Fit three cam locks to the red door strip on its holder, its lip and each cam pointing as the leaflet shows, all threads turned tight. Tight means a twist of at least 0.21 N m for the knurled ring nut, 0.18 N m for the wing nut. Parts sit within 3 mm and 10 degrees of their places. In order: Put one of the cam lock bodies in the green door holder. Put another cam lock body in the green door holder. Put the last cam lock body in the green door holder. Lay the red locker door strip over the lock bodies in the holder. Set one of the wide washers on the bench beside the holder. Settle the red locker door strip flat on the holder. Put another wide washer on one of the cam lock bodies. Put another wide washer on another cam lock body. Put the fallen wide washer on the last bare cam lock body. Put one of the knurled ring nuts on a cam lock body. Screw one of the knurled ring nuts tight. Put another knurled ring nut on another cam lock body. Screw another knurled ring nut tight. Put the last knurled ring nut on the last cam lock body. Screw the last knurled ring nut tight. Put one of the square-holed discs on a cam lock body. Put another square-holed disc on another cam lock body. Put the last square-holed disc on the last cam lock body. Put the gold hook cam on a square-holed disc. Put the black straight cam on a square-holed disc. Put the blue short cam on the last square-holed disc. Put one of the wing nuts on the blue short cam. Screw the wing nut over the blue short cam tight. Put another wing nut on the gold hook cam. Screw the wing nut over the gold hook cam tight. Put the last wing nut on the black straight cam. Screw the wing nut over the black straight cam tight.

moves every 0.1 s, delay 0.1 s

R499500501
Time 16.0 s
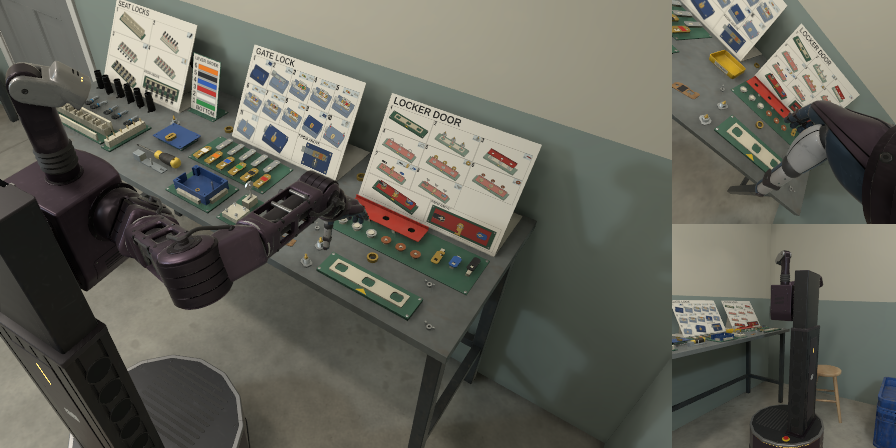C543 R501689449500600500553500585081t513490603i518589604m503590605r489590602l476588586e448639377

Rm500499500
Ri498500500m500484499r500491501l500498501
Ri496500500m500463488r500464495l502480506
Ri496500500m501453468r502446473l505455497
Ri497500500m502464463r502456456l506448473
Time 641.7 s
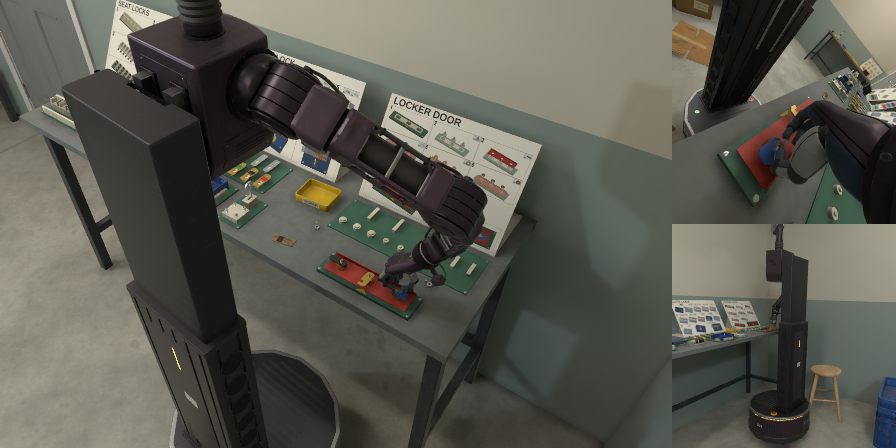C543 R535739451500600500413500549007t514525591i515553592m506537562r492534556l482533550e544640407

R500500500500563500500
R499499500500559500500
R499499500500554500500
R498499499500541500500t502502499
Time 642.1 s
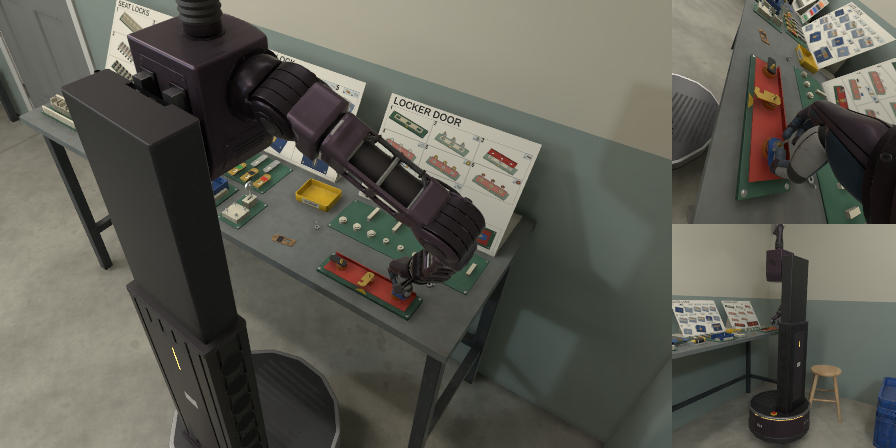C543 R536739451499600500479500598007t514525591i515553592m506537562r492534556l482533550e537639394

R498500498500522499500
R497500500500499499500i500499500
R497500503501475500500t502502499
R497499503501459500500t501502499i500497499
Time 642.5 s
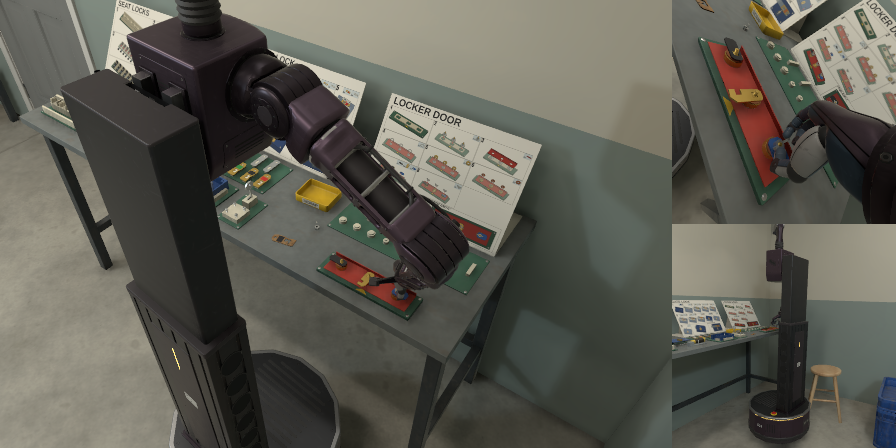C543 R535739451500600500500500600006t514526590i515553592m506537562r492534556l482533550e536640393

R498498502500447500500t501500500i500499500
R498496501500439500500
R498494500499436500500i500501500e520496541
R498494499499436500500t499500500
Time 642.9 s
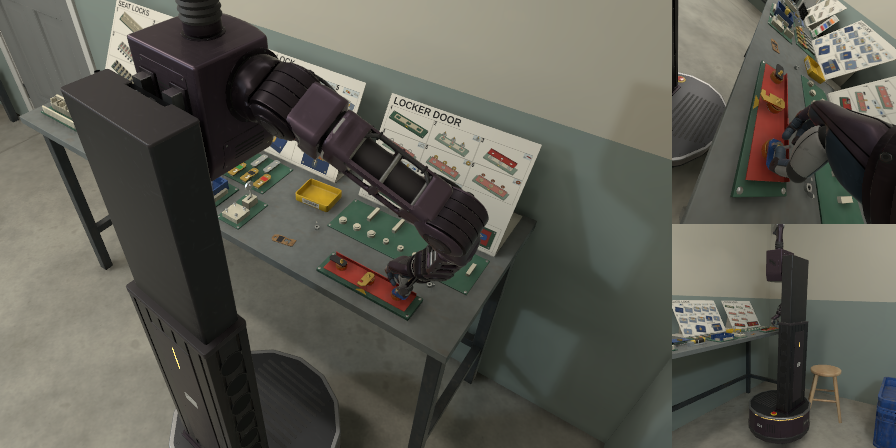C543 R535738451500600501433499574006t515526590i515552592m506537562r492534556l482533550e545637406

R499495500499434499500
R498496500499434499500
R498497500499435499500
R498498500499435500500
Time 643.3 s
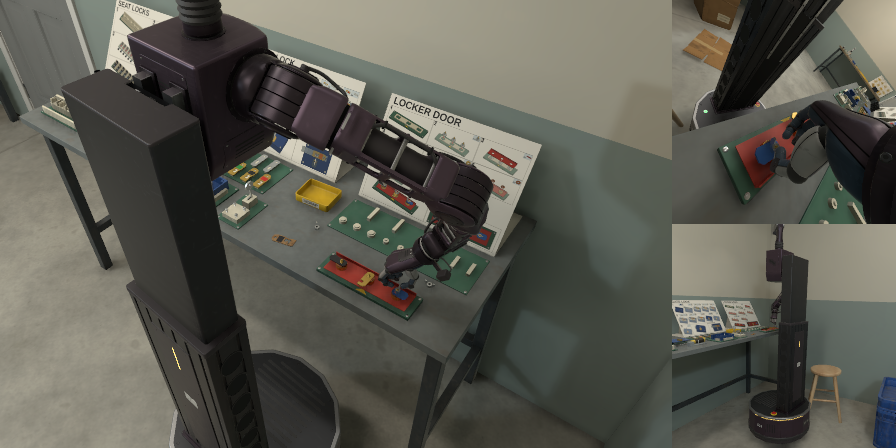C543 R534736451500600501401500484006t514526590i515553592m506537562r492534556l482533550e549638422

R498499499499434500500
R499500499499435499500e501500539
R499500499499435499500
R499500500499434499500
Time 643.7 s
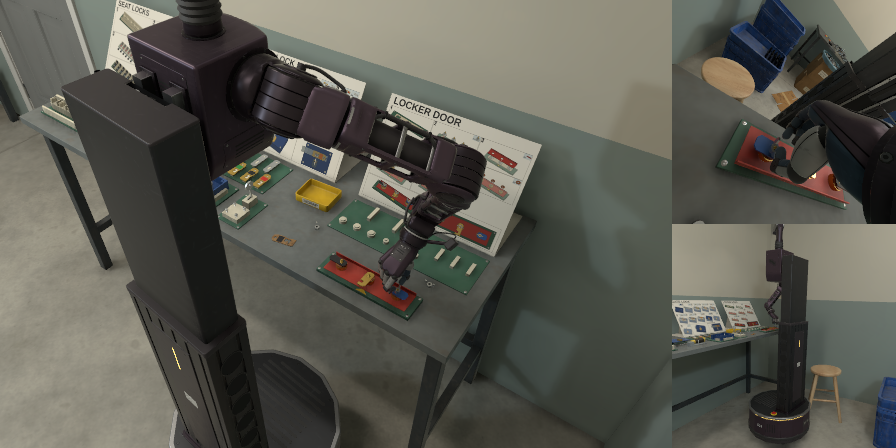C543 R534736450500600500441500419006t514526590i515553592m506537562r492534556l482533550e550638436

R499501500500434500500
R499503500500438500500
R499506500500457500500
R498508501500479500500
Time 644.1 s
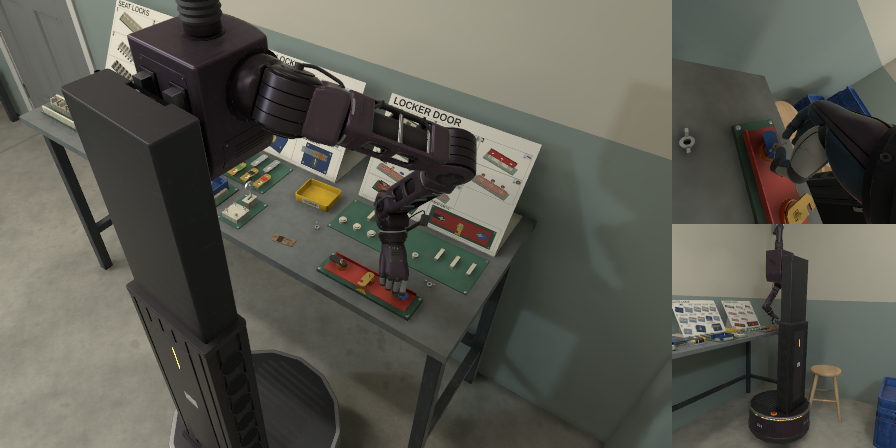C543 R535737450500600500522500403006t514526590i515553592m506537562r492534556l482533550e548639445

hold
R498502500
hold
hold
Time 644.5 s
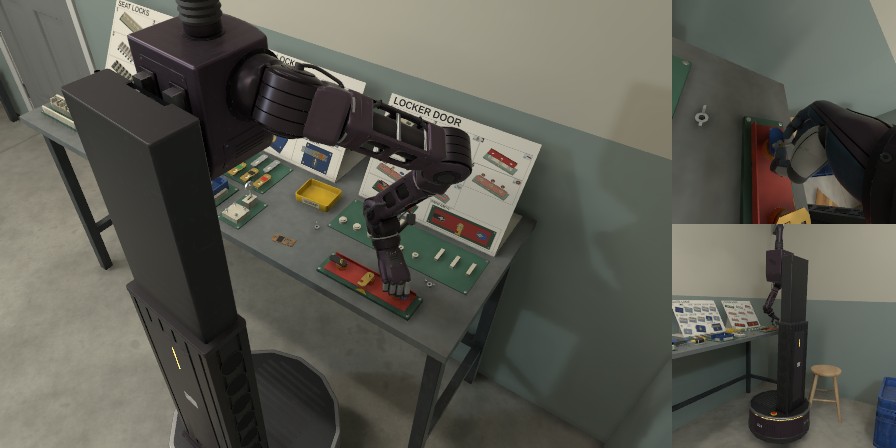C543 R534739450500600500532500405006t514526590i515553592m506537562r492534556l482533550e548640446

hold
R499500501500518500500
R499500501500535500500
R499500501500545500500
R499500501500546500500
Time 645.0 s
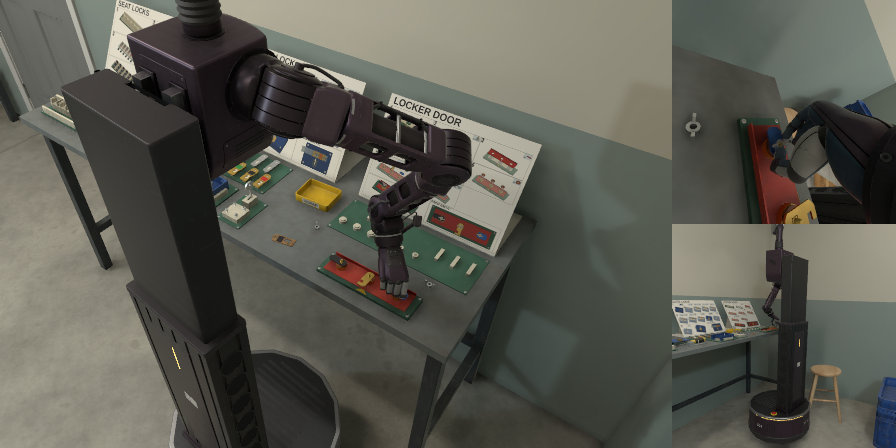C543 R534739450500600500502500400006t514526590i515553592m506537562r492534556l482533550e548641442

R499500501500547500500
R499500501500545500500t501500500
R499500501500538500500
R499500501500531500500
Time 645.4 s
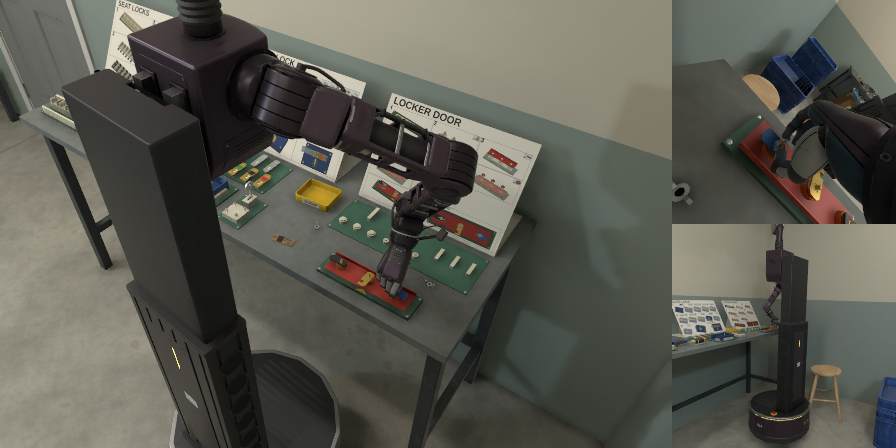C543 R534739451500600500443500418007t513526590i515553591m506537562r492534556l482533550e548641435

R499499501500527500500t502501500
R499499501500526500500
R499500501500526500500t503501500i499500500
R499500501500527500500
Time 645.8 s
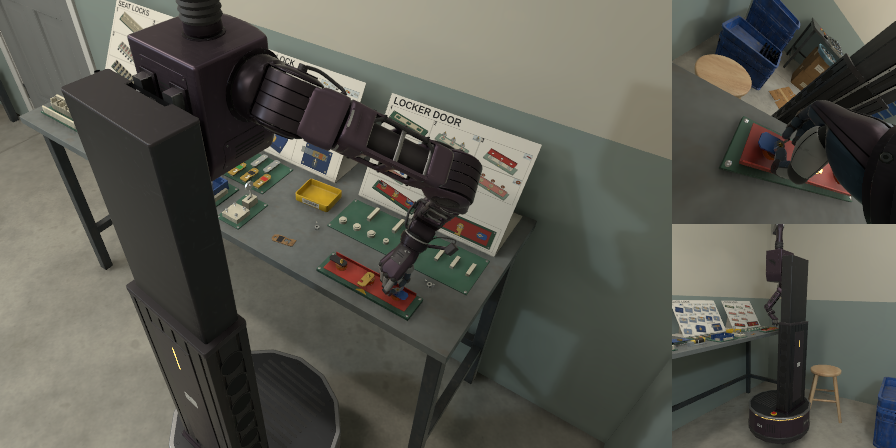C543 R534739451500600499416499446007t513525590i515553592m506537562r492534556l482533550e548641429

R499500501500527500500
R499499501500525500500t504501500
R499499501500516500500
Rt504502500
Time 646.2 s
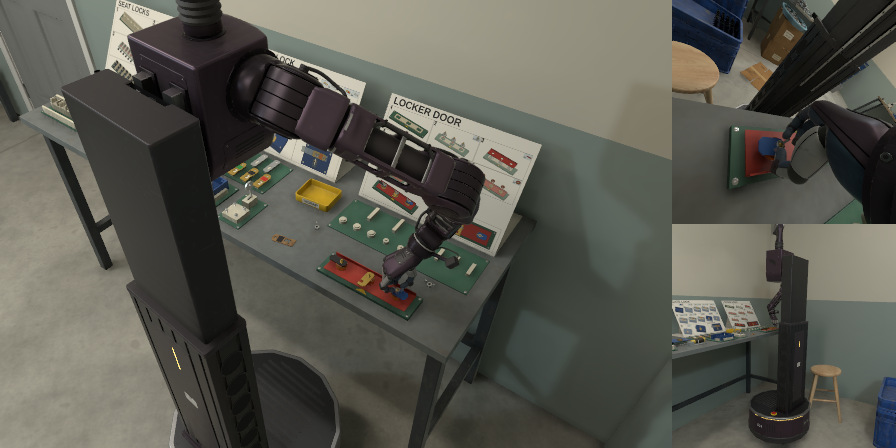C543 R534739451499600499402499478007t513525590i515553592m506537562r492534556l482533550e548641424

hold
Rt505502500
hold
R499500501500505500500t505503500
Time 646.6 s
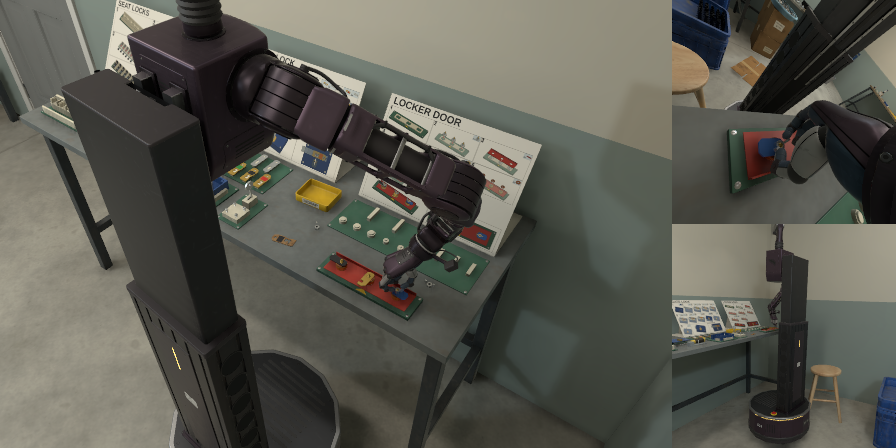C543 R534739451499600499402499480007t513525591i515553592m506537562r492534556l482533550e548641424

R499500501500513499500
R499500500500520499500t505503500
R499500500501523500500
R499500500500524500500
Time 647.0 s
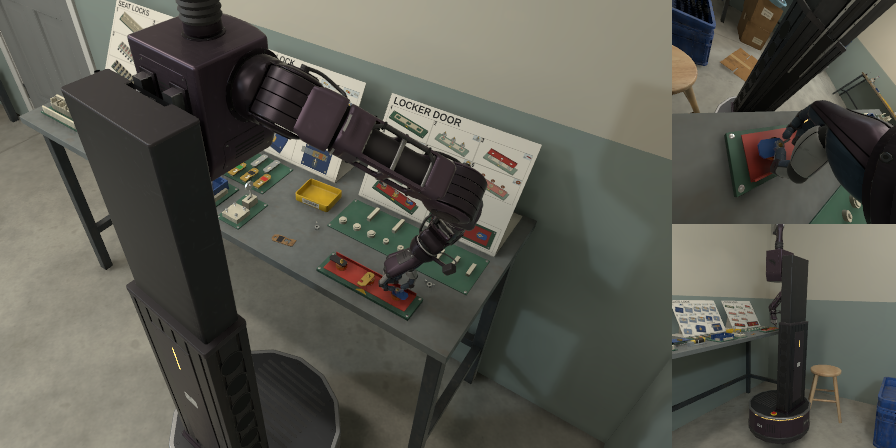C543 R535739451500600500400500503007t513525591i515553592m506537562r492534556l482533550e547641419

R499500501500524500500t506503499i500499500
R499500501500518500500
R499500500500510500500t507503499
Ri499499500
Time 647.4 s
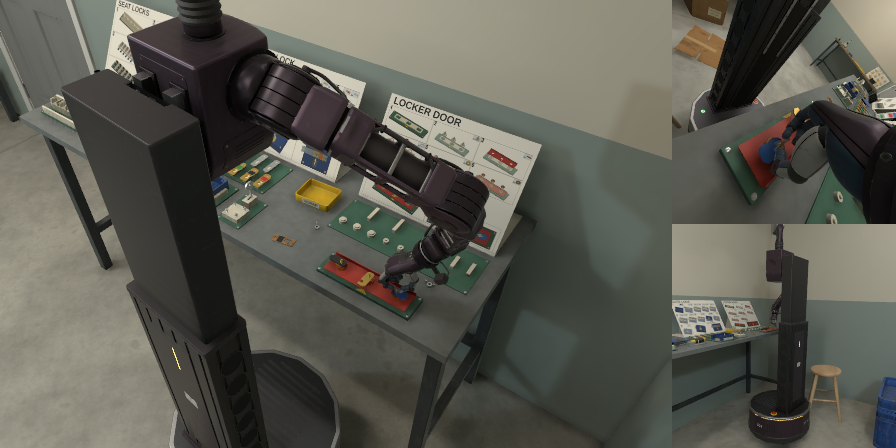C543 R535739451500600500403500526007t513525591i515553592m506537562r492534556l482533550e547640415

Rt508504499
hold
R499500501501502500500
R499500501500510500500
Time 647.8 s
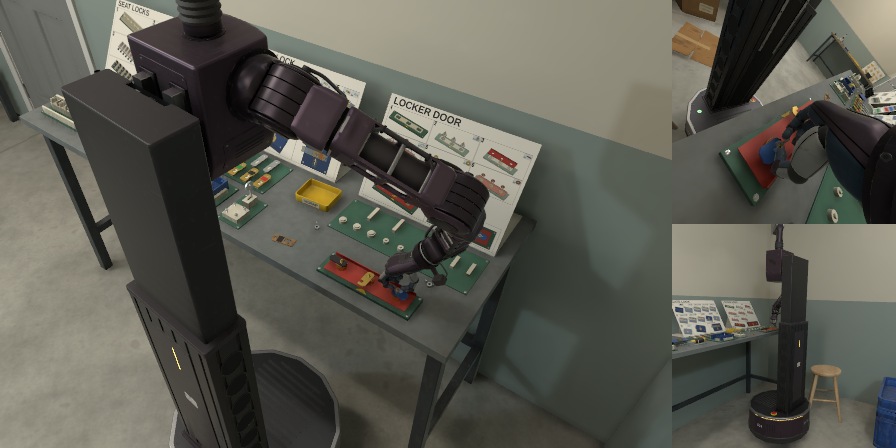C543 R535739451500600500404500527007t513525591i515553592m506537562r492534556l482533550e546640414

R500500501500518500500t509505499
R500500500500515500500t509505498
hold
R499500500500502500500
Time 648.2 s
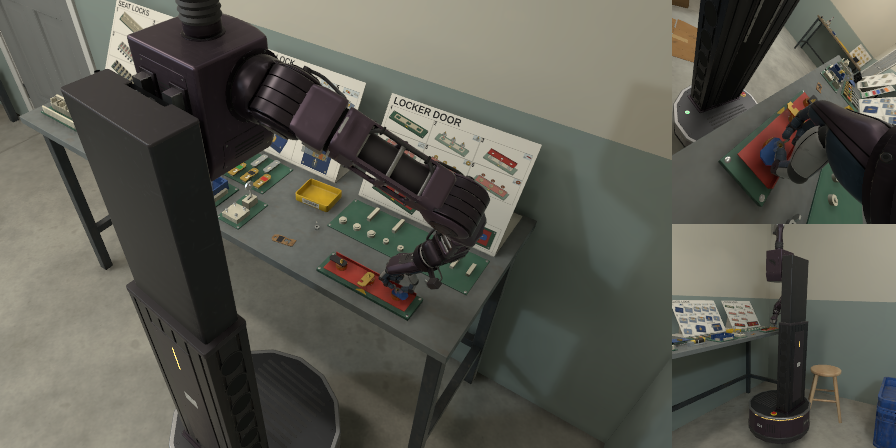C543 R535739451500600500409500542007t513525591i515553592m506537562r492534556l482533550e546639411

hold
Rt510505497i499499499
R499500501500494500500t510495499i496511499
R499500501500481500500t511493499i496513498
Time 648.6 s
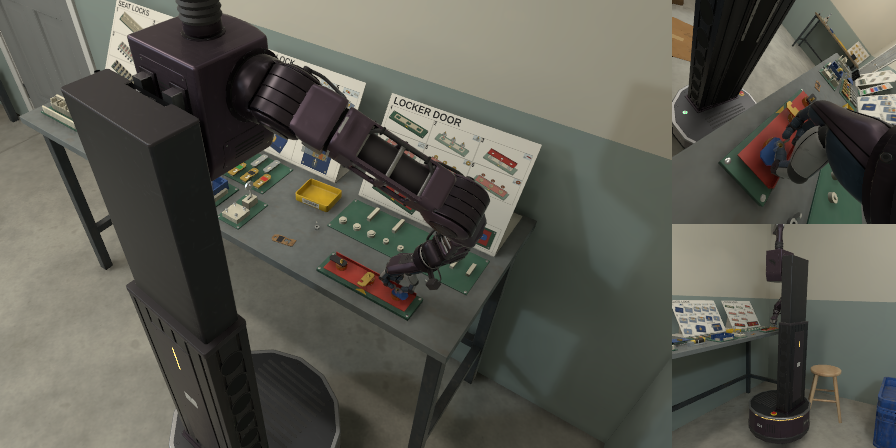C543 R535739451500600500409500542007t513525591i515553592m506537562r492534556l482533550e546640412

R499499501500469500500t510491500i496514499
R499499499500463500500t506492501i499504500e505501526
R499496500500469500500t496495501i500499501
R500491501500482500500t492498500i500497501
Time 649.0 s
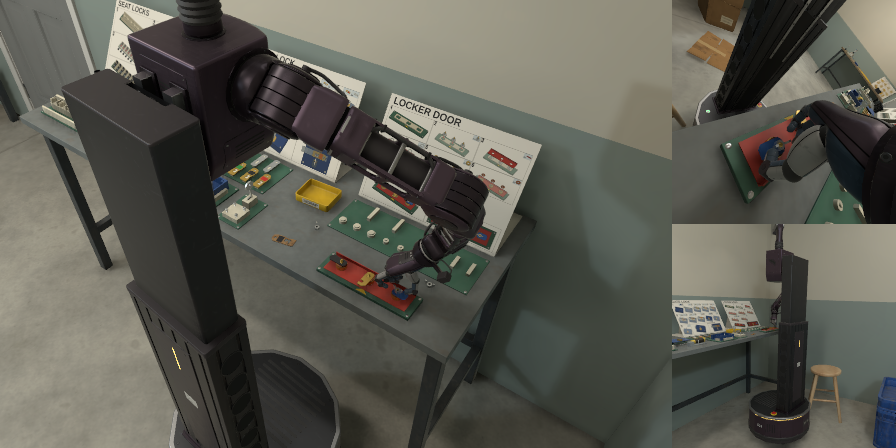C543 R535739451500600500400500502023t523515591i513566591m506537562r492534556l482533550e548640420

R506487504500499500500t491501499
R517485510500512500500
R528488516499523500500t497501500
R534494520499532500500
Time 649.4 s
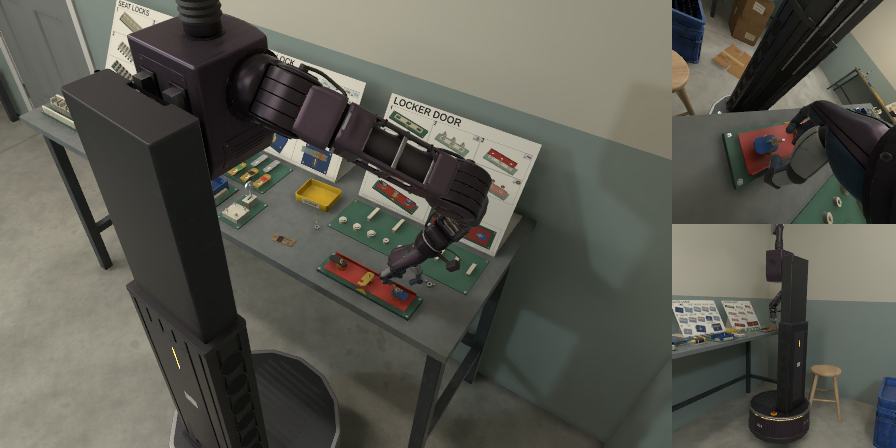C543 R539734453499600500400499504022t514515590i513564592m506537562r492534556l482533550e549637420

R534501520500536500500
R532506519500535499500
R525513515500530499500
R515521509500524499500
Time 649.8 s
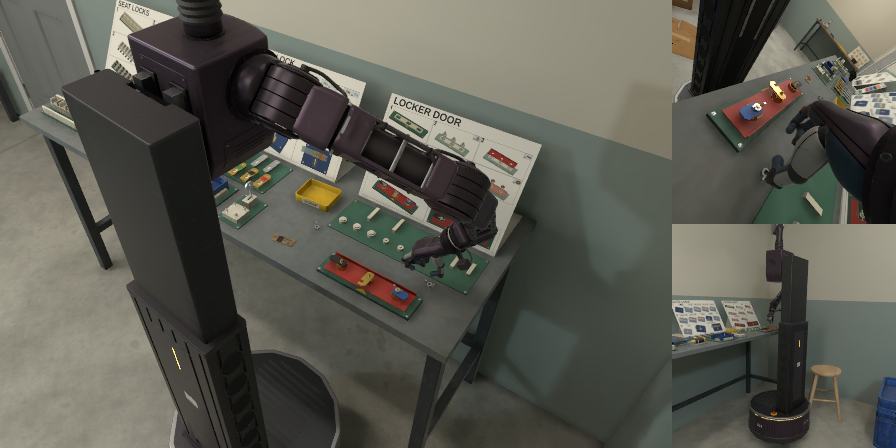C543 R553735461499600500412500548022t513515591i513564592m506537562r492534556l482533550e547641422

R506523504500516499500
R501517501
R499510500
hold
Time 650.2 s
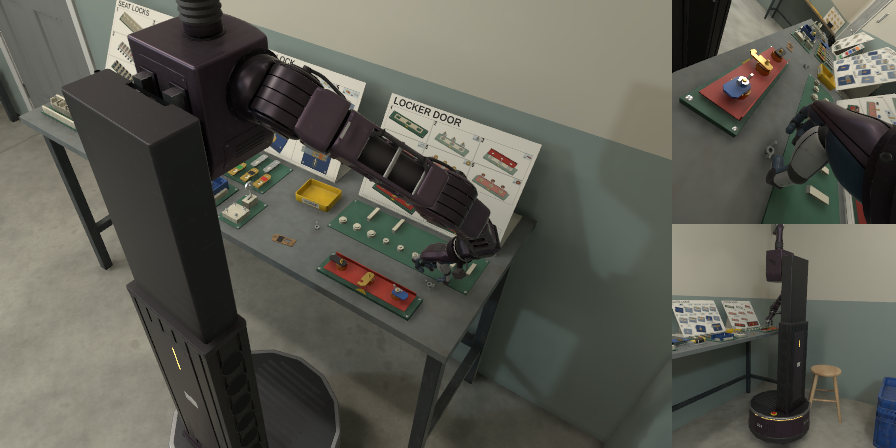C543 R556743462500600500423500564022t513515591i513564592m506537562r492534556l482533550e544647425

R499501501501500500500
hold
R499500500500500500500
hold
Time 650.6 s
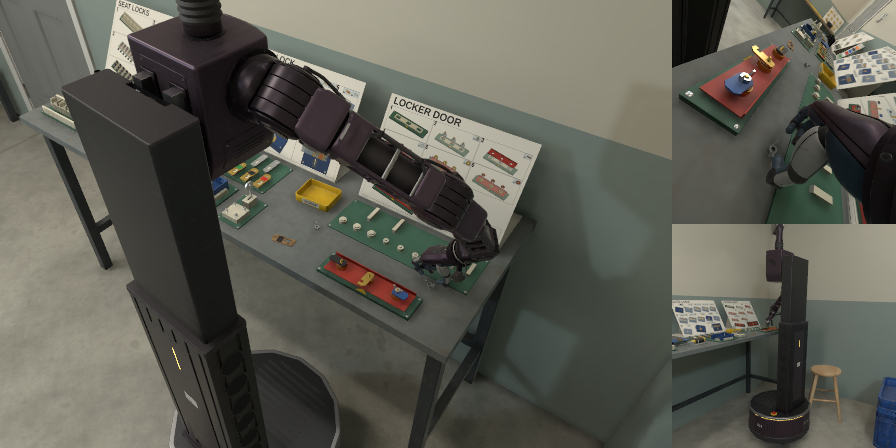C543 R556744462500600500423500564022t513515591i513564592m506537562r492534556l482533550e544648425

hold
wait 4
R499502501
R499505501500499499500
R499508501
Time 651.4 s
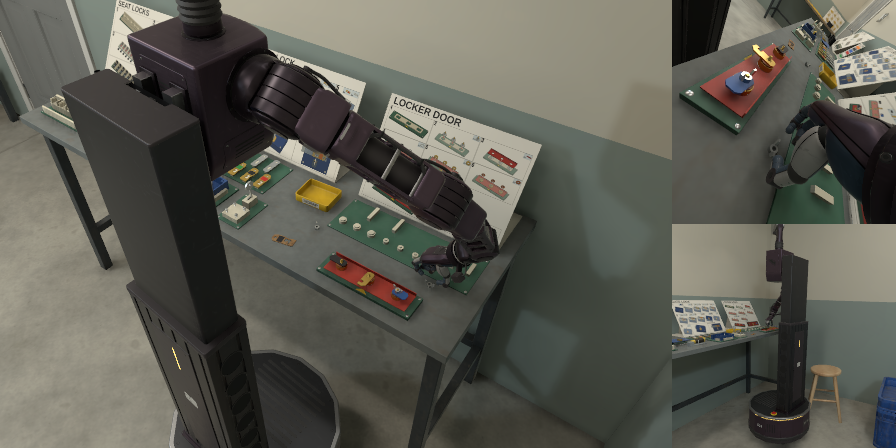C543 R556745462500600500423500563022t513515591i513564592m506537562r492534556l482533550e543649426

R499509500
R499508500
R499505500
R499502500
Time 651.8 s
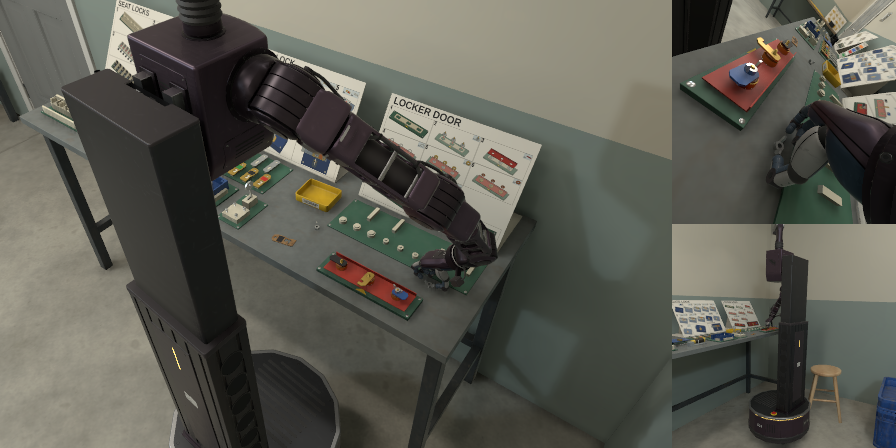C543 R556748462500600500422500563022t513515591i513564592m506537562r492534556l482533550e541652429

hold
hold
Rt501504500i501495500
hold
Ri501495500
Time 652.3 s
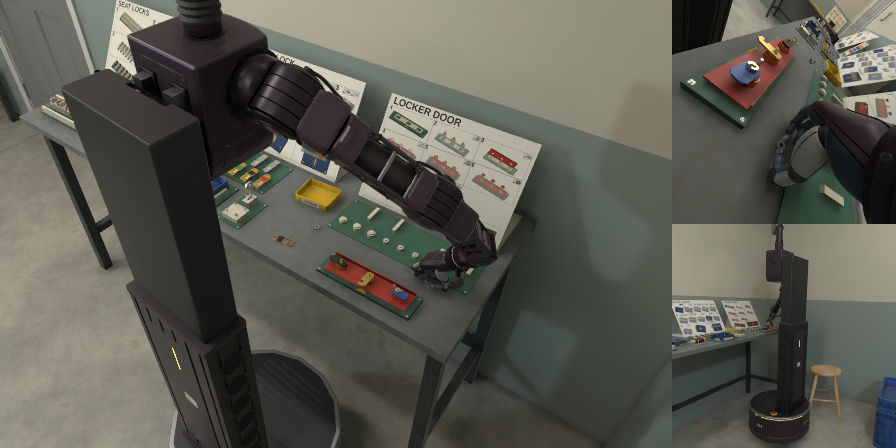C543 R556748462500600500422500563018t514518591i514560592m506537562r492534556l482533550e541653429

Rt500503500i500495500
Ri500495500
Rt499500500i500499500
Rt500500499i501498498r500500499l501500499
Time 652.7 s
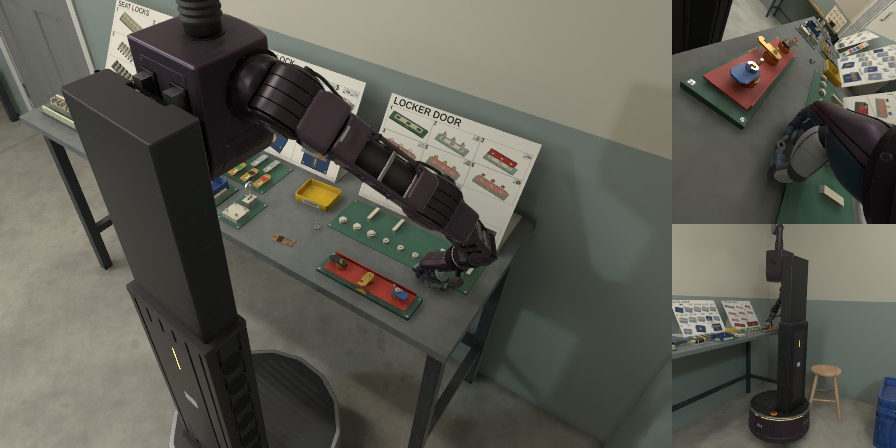C543 R556748462500600500422500563015t514519591i514557592m506537562r492534556l482533550e541653429

Rt501503499i501496498m500500497r500500497l501500498
hold
Rt500504499i500496499l501500498
Rt500504499i500495499m500500497r500500498l500500498
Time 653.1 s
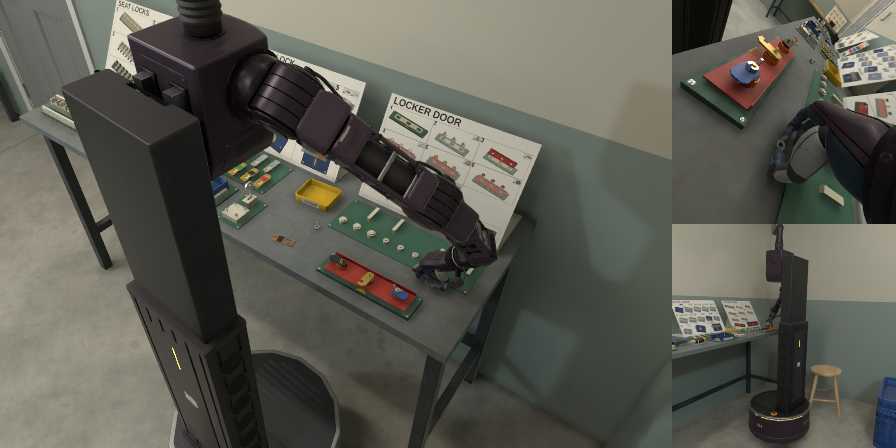C543 R556748462500600500422500563014t514520591i515556591m506537559r492534553l483533548e541653429

Rr500500498
Rm500500497r500500498l500500498
Rm500500497r500500498
R499497501
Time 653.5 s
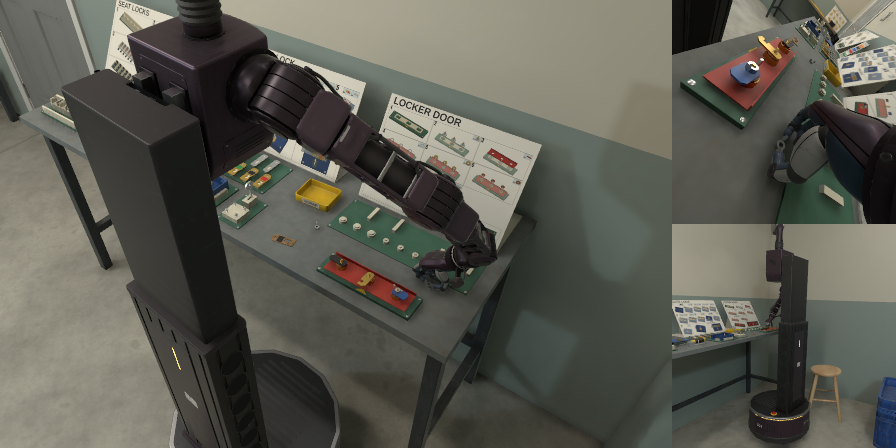C543 R556748462500600500422500563013t514521591i514556592m506537556r492533551l482533546e541652429

R499493501m500501498r500501498l500501499
R499484500500499500500
R498473500500497500500
R486468500500491500500
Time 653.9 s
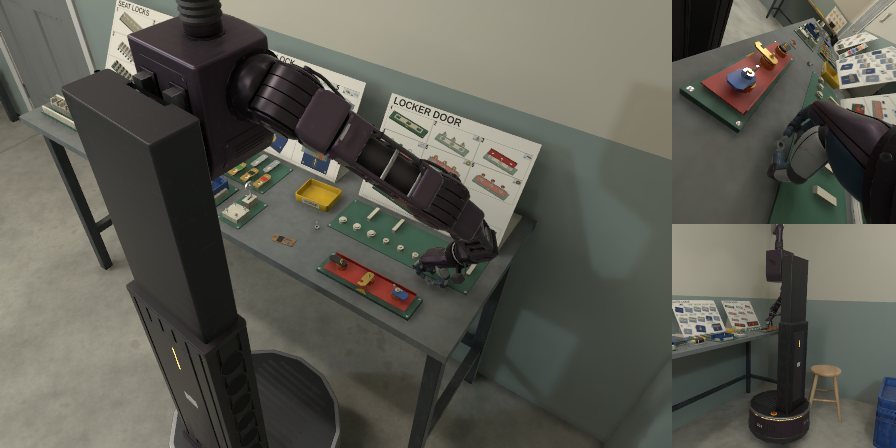C543 R556742463500600500421500562014t514521591i514556592m506538554r492534549l482534545e544647424

R468469500500482500500i501495498r499501499l500501499
R452478500500474501500
R444489500500469501500
R443497500500469501500
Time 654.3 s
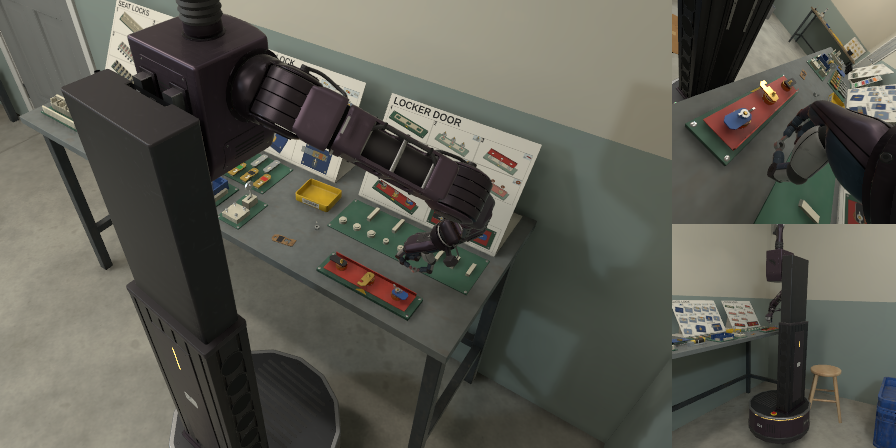C543 R540733463500600500406500534014t514521591i514556592m506538554r491535548l482535544e549638419

R447499500500472501500
R455501500499478501500
R465503500499486500500
R476505501500492500500
